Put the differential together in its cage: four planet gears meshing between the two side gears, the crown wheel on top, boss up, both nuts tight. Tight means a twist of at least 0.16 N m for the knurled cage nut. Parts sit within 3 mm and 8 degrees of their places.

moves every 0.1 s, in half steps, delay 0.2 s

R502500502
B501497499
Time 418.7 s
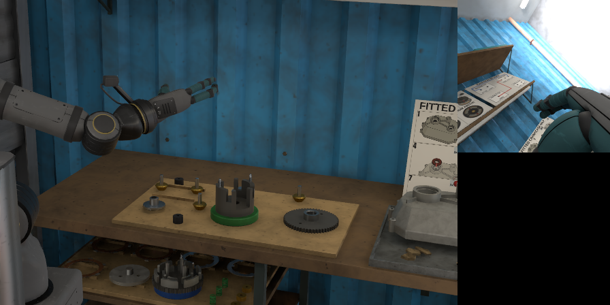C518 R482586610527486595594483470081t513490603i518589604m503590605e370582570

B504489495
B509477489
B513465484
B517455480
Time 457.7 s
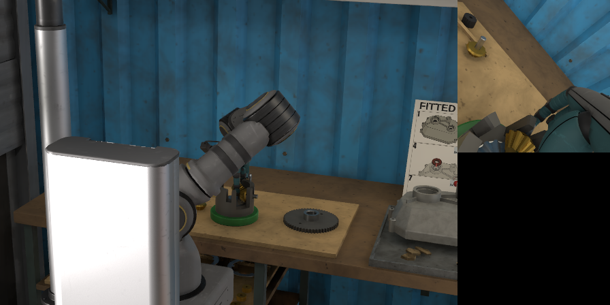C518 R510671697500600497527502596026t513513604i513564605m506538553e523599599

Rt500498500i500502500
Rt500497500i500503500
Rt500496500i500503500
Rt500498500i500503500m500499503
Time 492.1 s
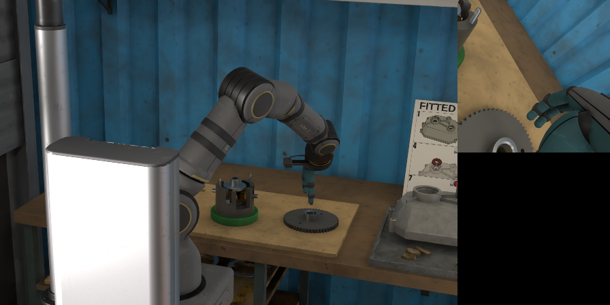C518 R554672682501600503489497599049t513508605i520570605m505570605e515592603

R500502500
hold
R500500502
hold
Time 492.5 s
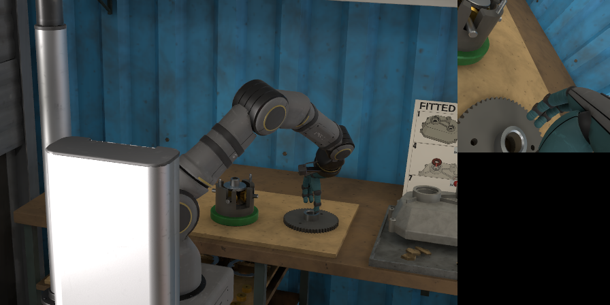C518 R554675682500600500478500598049t513508605i520570605m505570605e517595604

hold
hold
R498500502
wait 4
R500510500
R500520500
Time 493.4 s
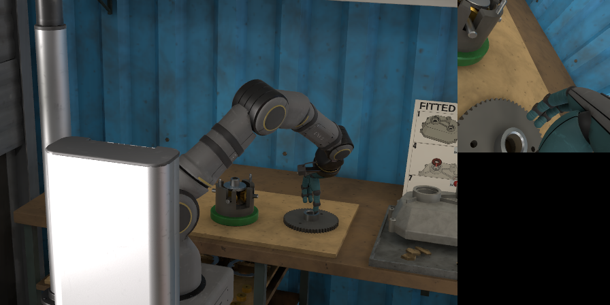C518 R554675682500600500479500598049t513508605i520570605m505570605e517595604

R500532500
R500536500
R500530500
R500522500
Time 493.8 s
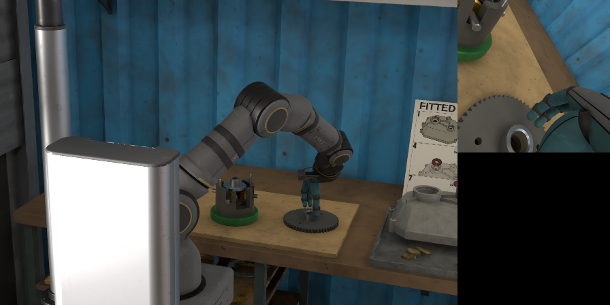C518 R554680682500600500478500598049t513508605i520570605m505570605e519596604

hold
hold
hold
Rt500503500i500498500m500497500
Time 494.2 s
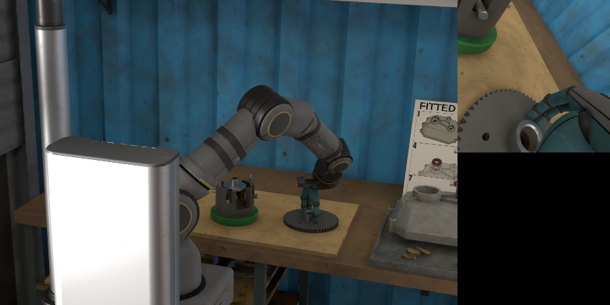C518 R554683682500600500479500598049t513508605i520570605m505570605e520598604

Rt500505500i500495500m500495500
hold
Rt500505500i500495500m500495500
Rt500504500i500495500m500495500
Rt500504500i500495500m500495500
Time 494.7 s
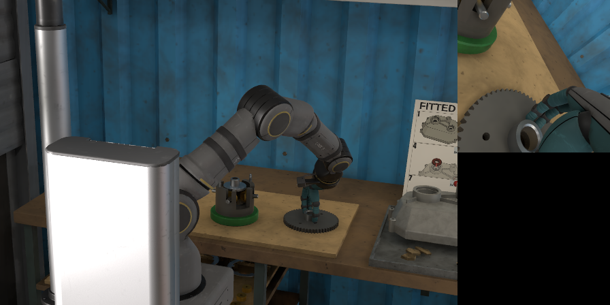C518 R554683682500600500479500598042t513512605i520566605m505566605e520598604

Rt500504500i500494500m500495500
Rt500505500i500499500m500495500
Rt500501500i500499500m500499500
Rt501515497i499492498m500494498
Rt502528491i498485496m500487495
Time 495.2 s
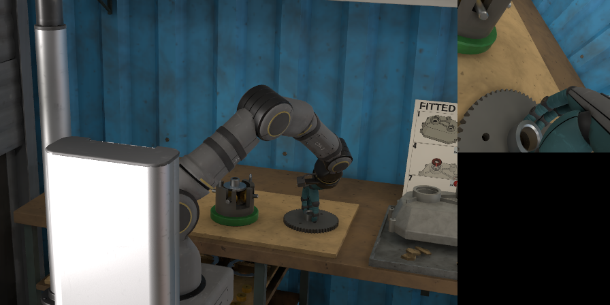C518 R554683682500600500479500598031t513517604i520560605m505560605e519598604

Rt504537485i498481493m500482492
Ri498481494
Rt504536485i498479493m499481492
hold
Ri497480494
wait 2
R500492500
R498478502
R494452501500504500500
R488424502500506500500
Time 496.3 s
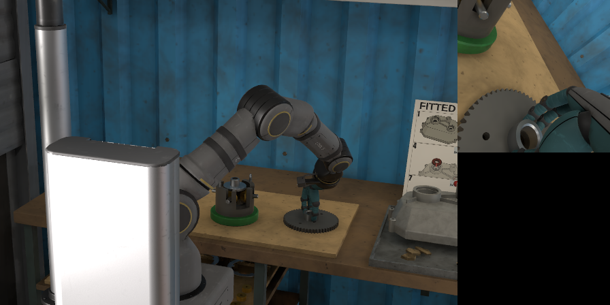C518 R554682682500600500479500598030t513518605i521559605m505560605e519597604

R477402503500510500500
R469388503500510500500
R455390505500512500500
R444396508500514500500
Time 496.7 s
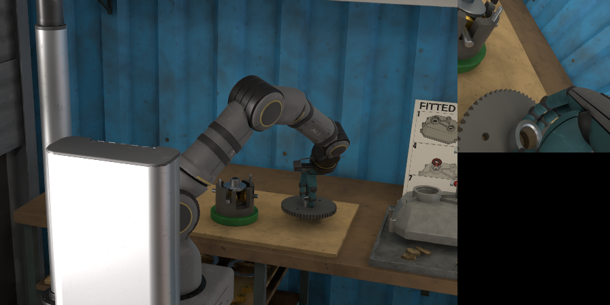C518 R551669683500600500483500599030t513518605i521559605m505560605e512590602

R430412507500516500500
R418424510500516500500
R407442510500516500500
R401456511500516500500
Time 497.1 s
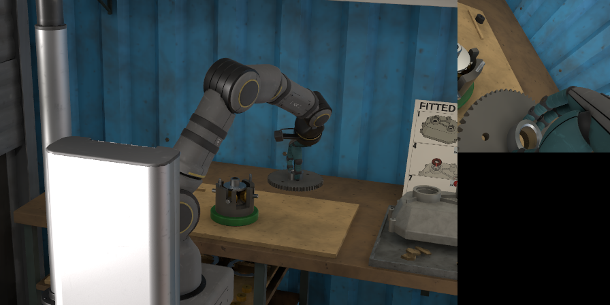C518 R540654684500600500492500600030t513518605i521559605m505560605e500581599

R399472511500518500500
R399484513500518500500
R399498511500518500500
R405508512500516500500
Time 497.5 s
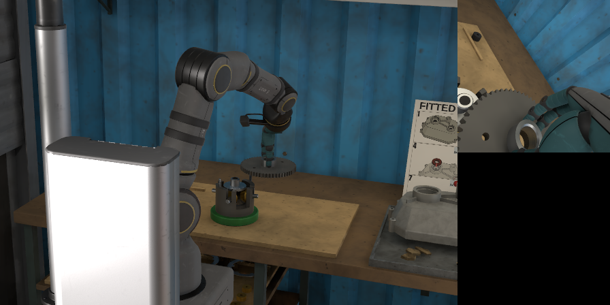C518 R522649687500600500503500600030t513518605i521559605m505560605e487577596

R424510509500514500500
R446508506500510500500i496479493m500482493
R471502504
hold
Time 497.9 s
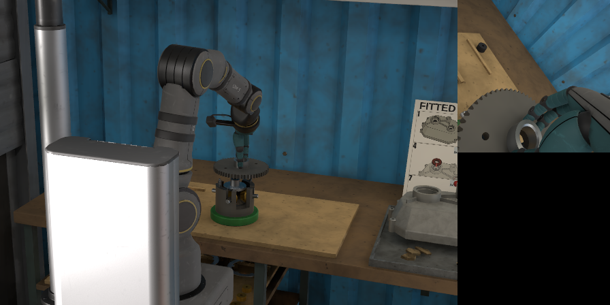C518 R508651689500600500512500599030t513518605i521559606m505560605e481575595

hold
hold
hold
hold
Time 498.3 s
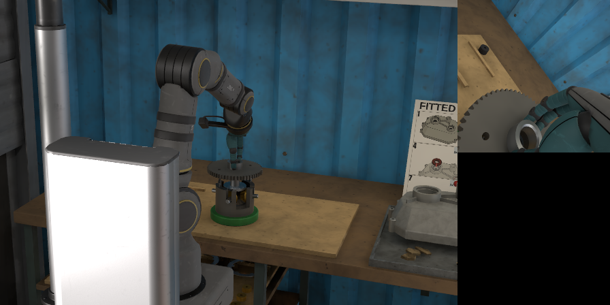C518 R507652689500600500512500599030t513517605i520559606m505560605e481575595

R503492496
R503490496
hold
hold
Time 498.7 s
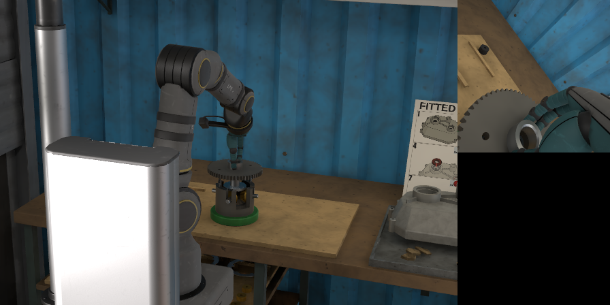C518 R507652689500600500512500599030t513517605i520559606m505560605e481575594

hold
hold
R500498498
R500502498
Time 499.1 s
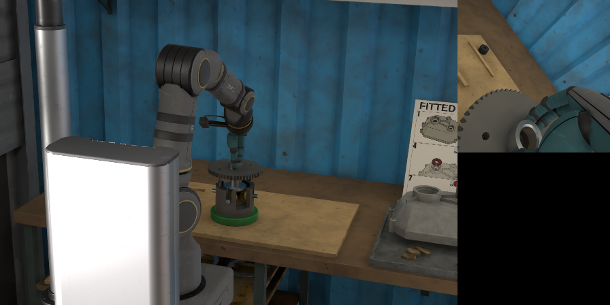C518 R507652689500600500512500599030t513517605i520559606m505560605e480575594

R500506498
R502506498502500498500
R502506498
R500506498
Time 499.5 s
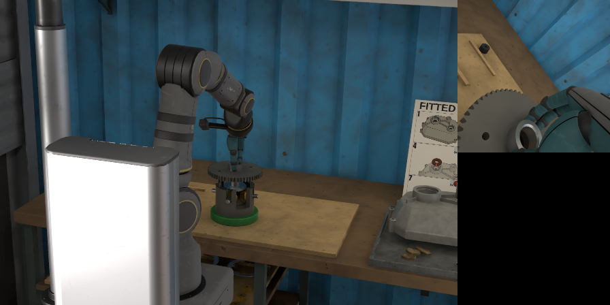C518 R507653688500600500512500599030t513517605i520559606m505560605e481575595

R500506500
R500506500
R500506498
R502506498
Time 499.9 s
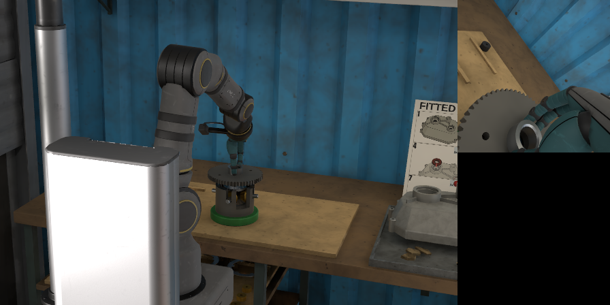C518 R507656688501600501512499599030t513517605i520559606m505560605e482575595

R502506498
R502508500
R500508498
R500506498
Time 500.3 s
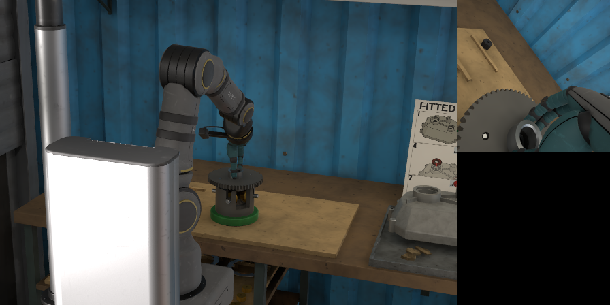C518 R507658688501600501512499599030t513517605i520559606m505560605e483576596

R500504498
R500504500
hold
hold
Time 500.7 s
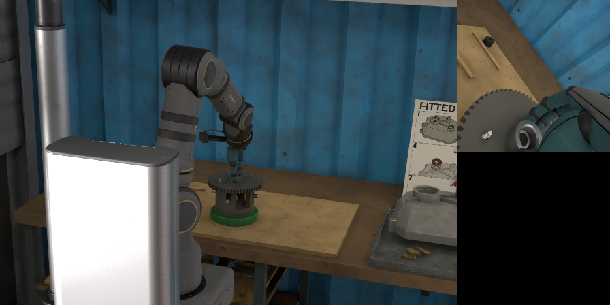C518 R507660688501600501512499599030t513517605i520559606m505560605e483576597

hold
R500492500
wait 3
R502500500t502523493i498487496m500489496
Rt500504500i500498500m500498500
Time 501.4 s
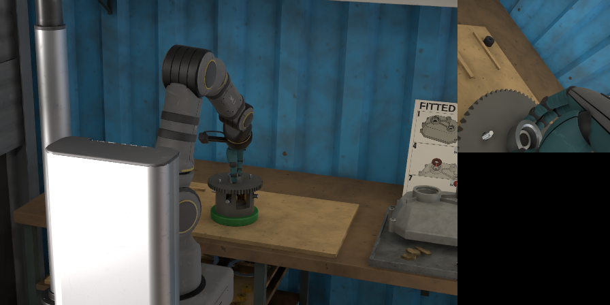C518 R507660688501600501512499599030t513517605i520559606m505560605e483576597

Rt500499500i500501500m500501500
Rt500499500i500502500m500502500
R500500498t500499500i500502500m500502500
Rt500499500i500502500m500502500
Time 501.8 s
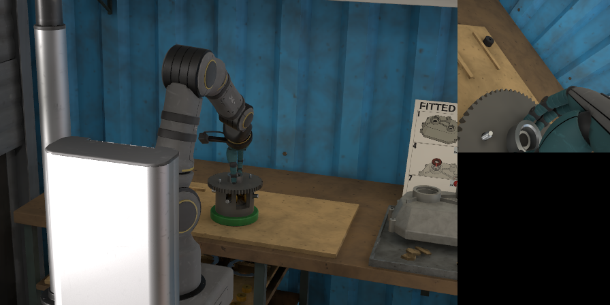C518 R507660688501600501512499599034t513515605i520561606m505561606e484576597

Rt500494499i500507499m500507499
Rt500491499i500511499m500511499
Rt500493500i500508500m500509500
Rm500504500
hold
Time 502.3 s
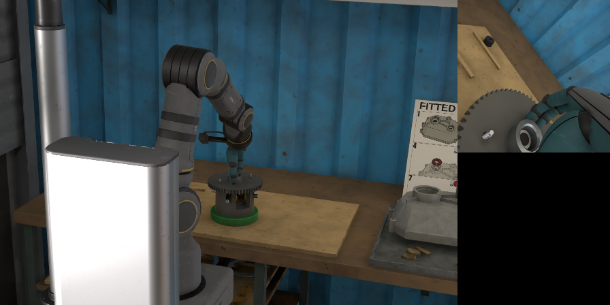C518 R507660688501600501512499599049t513508604i520570605m505570605e483576597

Rt499501500
R502496500
R502486500
R500468500500498500500
R492446497500492500500
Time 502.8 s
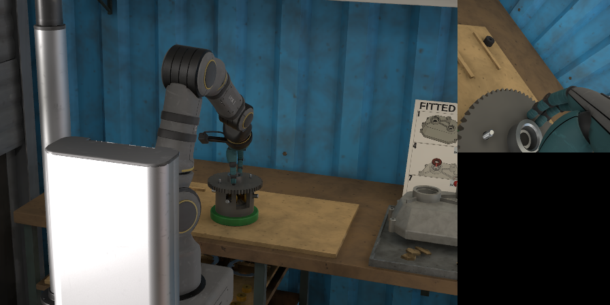C518 R507660688501600501512499599053t512507605i521572606m505572605e483576597

R475438492500480500500
R440448483498458500500
R407474474498438500500
R382508468498424502500
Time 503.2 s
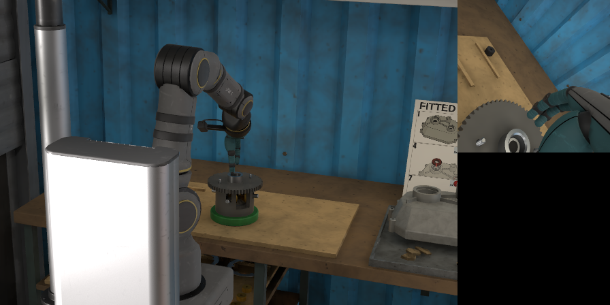C518 R503651687501600501502499600053t512507605i520572606m505572605e479575593

R378542465498418502500
R389572469500422502500
R409596476500430502500
R432610481499440504500
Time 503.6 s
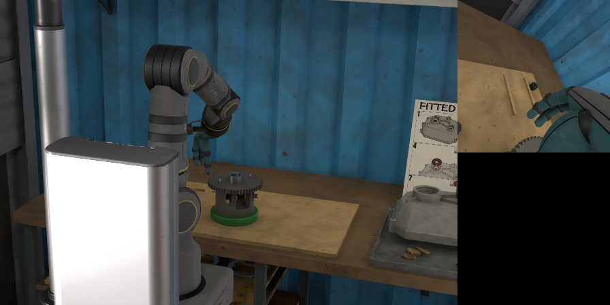C518 R483655681501600500457500590053t512507605i520572606m505572605e476574592

R455606487498452502500
R473584492500466502500
R486556496500478500500
hold
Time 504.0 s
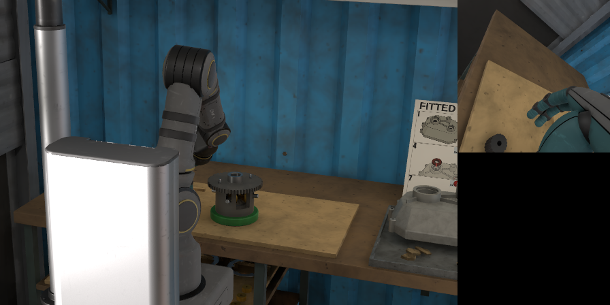C518 R473673679500600500431500573053t512507605i520572606m505572605e486577601

hold
hold
hold
R502510500t500504500i500496500m500496500
R502520500t500505500m500495500
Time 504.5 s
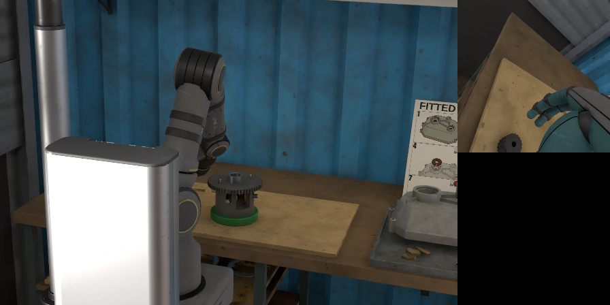C518 R472677679500600500428500569053t512507605i520572606m505572605e488579604

R502532500i500496500m500495500
R502536500t500504500i500495500m500496500
R502530500t501508499i499495499m500496499
R502518500t500501500i500498500m500498500
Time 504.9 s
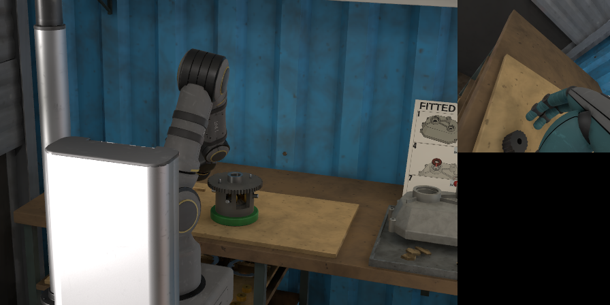C518 R472681679500600500428500570043t512512605i520567606m505567605e491580606

R500508500t500507499i499496499m500496499
Rt500498500i500501500m500500501
hold
Ri500502501
